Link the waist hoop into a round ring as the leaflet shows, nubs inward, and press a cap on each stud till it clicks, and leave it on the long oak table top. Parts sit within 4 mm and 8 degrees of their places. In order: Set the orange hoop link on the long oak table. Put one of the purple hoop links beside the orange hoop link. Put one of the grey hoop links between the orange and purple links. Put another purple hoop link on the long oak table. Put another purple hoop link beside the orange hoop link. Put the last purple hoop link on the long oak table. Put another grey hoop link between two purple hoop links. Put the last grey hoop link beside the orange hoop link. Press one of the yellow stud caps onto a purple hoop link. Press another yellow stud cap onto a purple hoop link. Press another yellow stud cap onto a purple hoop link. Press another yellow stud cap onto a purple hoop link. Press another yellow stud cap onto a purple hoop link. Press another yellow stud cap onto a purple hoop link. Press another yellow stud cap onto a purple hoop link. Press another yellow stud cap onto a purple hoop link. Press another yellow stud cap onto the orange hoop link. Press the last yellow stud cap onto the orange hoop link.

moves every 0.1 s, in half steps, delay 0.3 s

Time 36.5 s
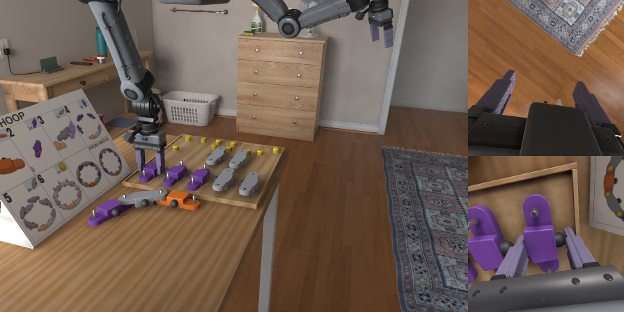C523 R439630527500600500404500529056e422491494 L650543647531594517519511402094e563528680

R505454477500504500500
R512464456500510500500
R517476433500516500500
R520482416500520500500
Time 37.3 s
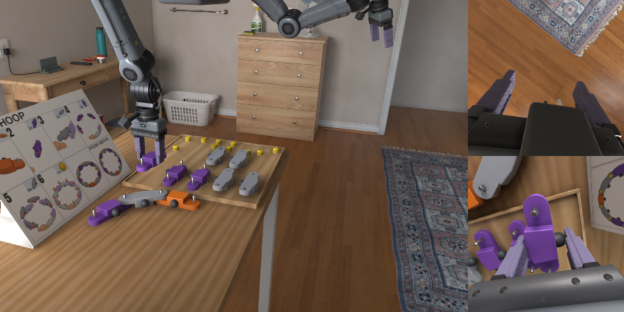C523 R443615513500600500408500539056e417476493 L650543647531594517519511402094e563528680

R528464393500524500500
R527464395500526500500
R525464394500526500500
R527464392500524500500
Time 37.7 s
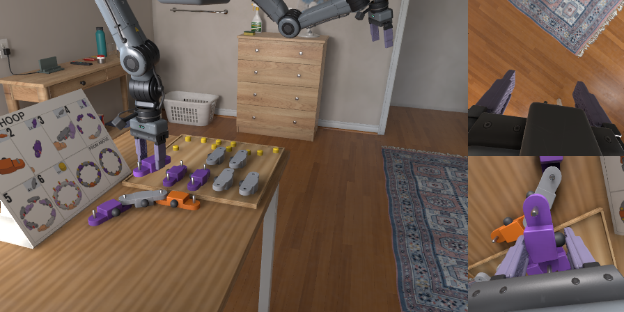C523 R448608489500600500417500556056e416470493 L650543647531594517519511402094e563528680

R528464393499524501500
R527464395499524501500
R527464395500526500500
R527464395500526500500
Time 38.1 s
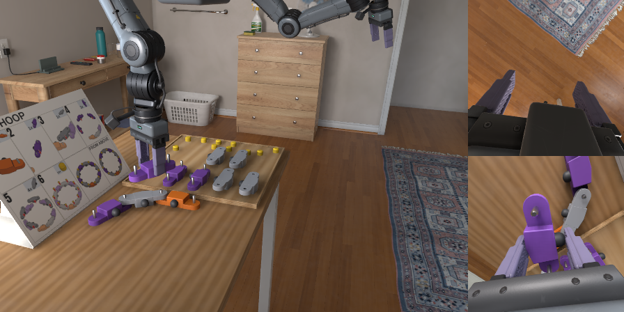C523 R454600466500600500430500571056e417470493 L650543647531594517519511402094e563528680

R527466395499524501500e563540486
R524468401499522501500
R523472419497518500500
R512484445499514501500e573524493
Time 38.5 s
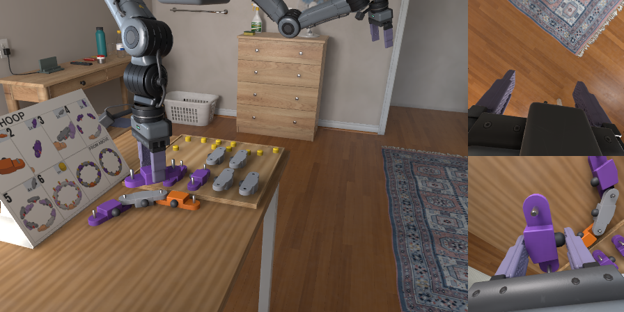C523 R460591439500600501447499585056e429480489 L650543647531594517519511402094e563528680

R508488455499512501500e583522494
R511488457500510500500e600524503
R508494466500510500500e599528510
R508486463497508500500e574524513
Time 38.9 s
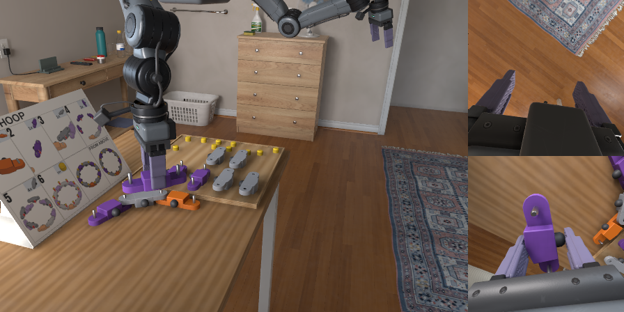C523 R464586423500600500458500591056e447487488 L650543647531594517519512402094e563528680

R507484465496506501500e548520511
R507486470499504501500e520514508
R504492479500504500500
R500496489
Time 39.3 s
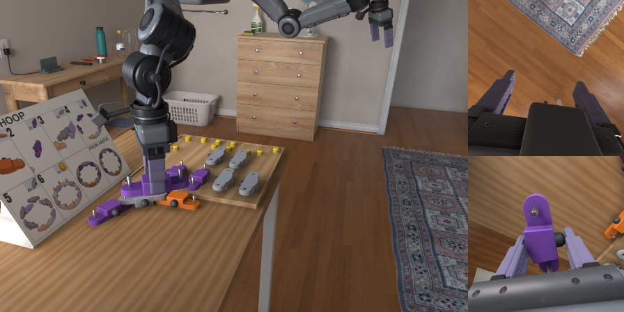C523 R466584417501600500464500593056e462491489 L650542647531594517519511402094e563528680

hold
hold
R499500499
R499500499
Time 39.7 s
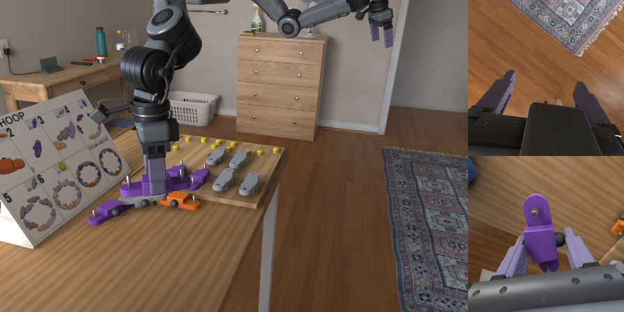C523 R467581412500600500467500594056e465493490 L650543647531594517519511402094e563528680

L500502500
R500506500e500506500 L500508500e500508500
R500518500e500516500 L500518500e500518500
R500528500e500528500 L500528500e500528500
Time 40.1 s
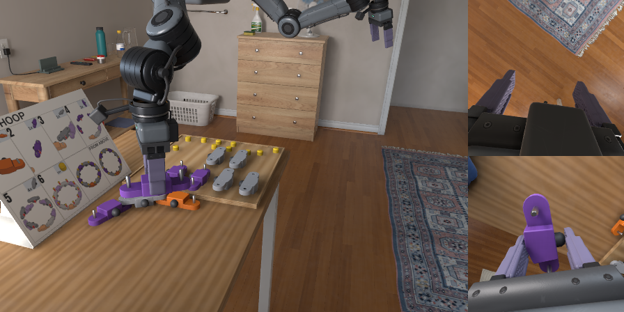C523 R467581412500600500467500594056e465493490 L650543647531594517519511402094e563528680

R499536499e500536500 L500536500e500536500
R499546499e499544501 L500546500e497542500
R500548500e499546501 L500548500e497542500
R500544500e500544500 L500546500e499542501
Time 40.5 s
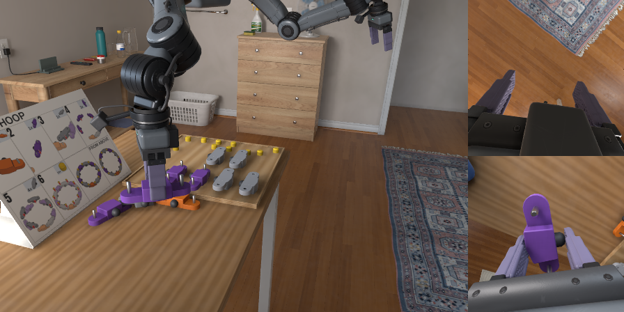C523 R467585412500600500467500594056e465496490 L650547647531594517519511402094e562532680

R501540499e500540500 L500542500e500542500
R500538497e500540500 L500540500e500540500
R500536500e500538500 L499536499e500538500
R500538500e500538500 L500538500e500538500
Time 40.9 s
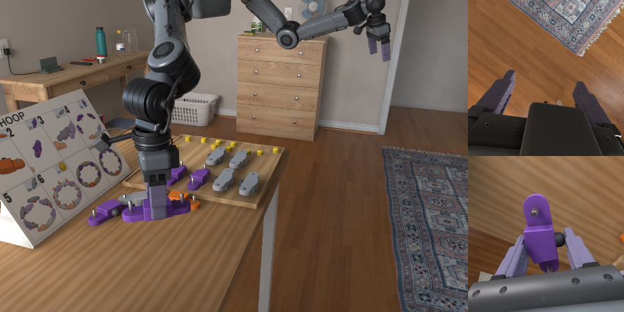C523 R467597412500600500467500594056e464509491 L650558647531594517518511402094e562543680

R500536500e500538500 L500538500e500538500
R500538500e500538500 L500540500e500538500
R501536499e500538500 L500538500e500538500
R500538500e500538500 L500538500e500538500
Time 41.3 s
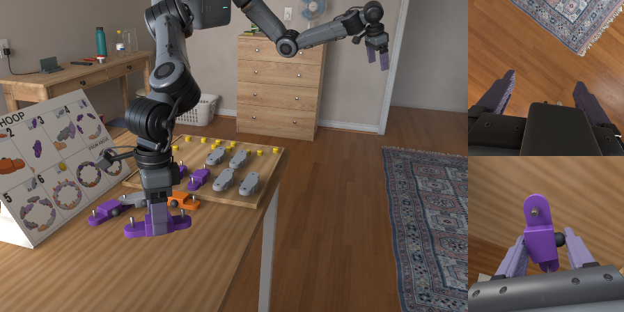C523 R467605412500600500467500594056e464515491 L650566647531594517518511402094e562550680

R500538500e500538500 L500538500e500538500
R499538499e500538500 L500538500e500538500
R499534499e500536500 L500536500e500538500
R500534500e500536500 L500536500e501538499
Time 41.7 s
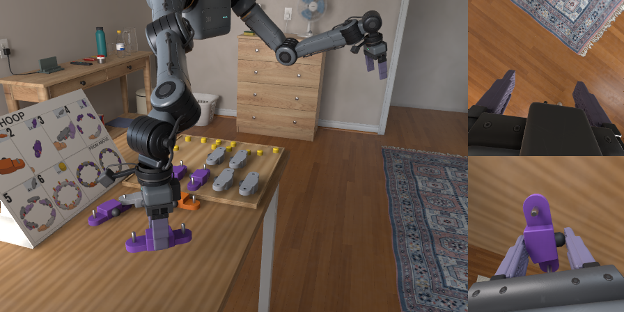C523 R467613412500600500467500594056e464524491 L650574647531594517519511402094e562558680

R501536499e500536500 L500536497e501538499
R501538499e500538500 L500538497e500538500
R500534500e500536500 L500534500e501538501
R500526500e501530499 L501526501e504534501
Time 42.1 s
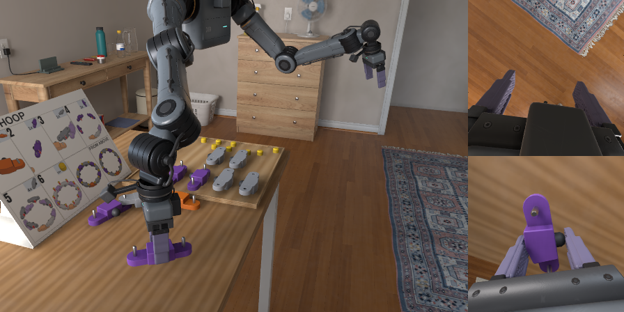C523 R467621412500600500467500594056e464532491 L650583647531594517519511402094e562567680

R500512500 L500514500e503520500
R500502500501500501500
hold
R500502500
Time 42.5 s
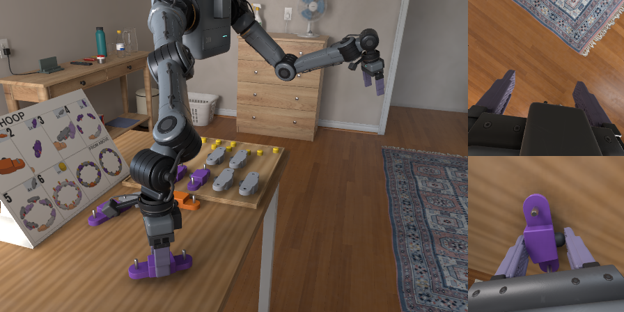C523 R467629412500600500467500594056e465541490 L650590647531594517519511402094e563576680

hold
L500500500
R500502500
R500506500
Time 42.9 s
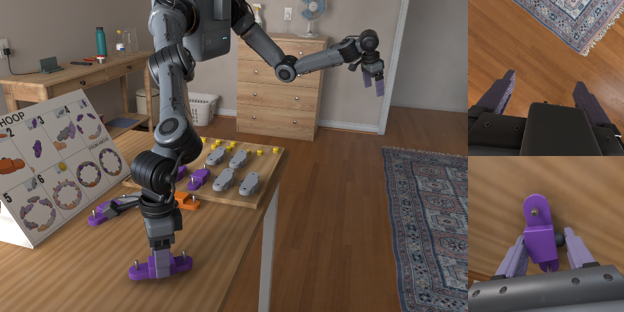C523 R467629412500600500467500594056e465541490 L650590647531594517519511402094e563576680

R499510499500502500500
R499512499
R500510500
R500506500
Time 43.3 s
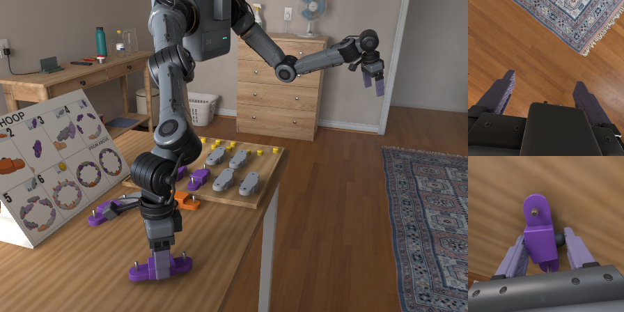C523 R467631412500600500467499595056e465542491 L650590647531594517519511402094e563576680

R501504499500500500512
hold
hold
hold
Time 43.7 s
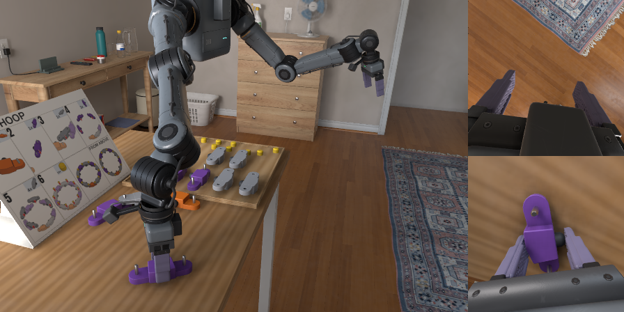C523 R467632412500600500468500595056e464543491 L650590647531594517519511402094e563576680

hold
R499502501
hold
hold
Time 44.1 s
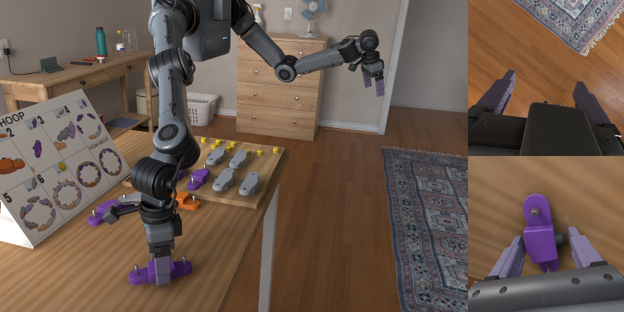C523 R467632412500600500468500595068e464543491 L650590647531594517519511402094e563576680

hold
R500496500 L500498500
R500486500e500486500 L500486500e500488500
R500472500e500470500 L500470500e500470500
R501458499e500456500 L501456499e500458500
R500448500e501450499 L501450499e503454500
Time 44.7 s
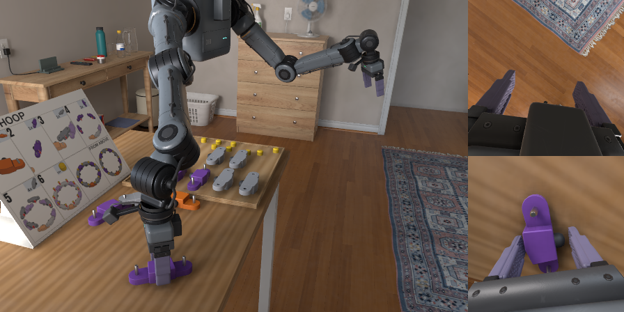C523 R467632412500600500468500595068e464543491 L650590647531594517519511402094e563576680

R500448500e501452499 L500450500e503456500
R500456500e500458500 L500458500e500460500
R500462500e500460500 L500462500e500460500
R500462500e500460500 L499462501e500460500
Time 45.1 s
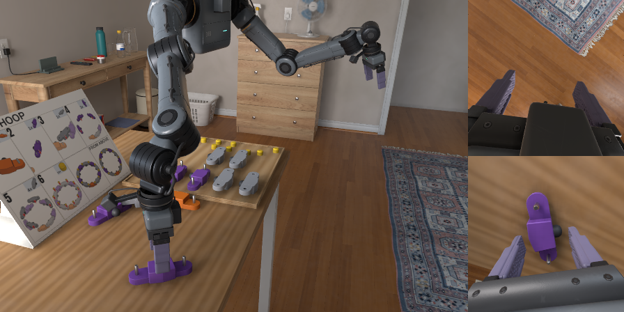C523 R467623412500600500468500595068e464534491 L650581647531594517519511402094e563567680

R500460500e500460500 L500460500e499460501
R500466500e499464501 L500466500e497462500
R500480500e499476501 L500480500e496472501
Re499490501
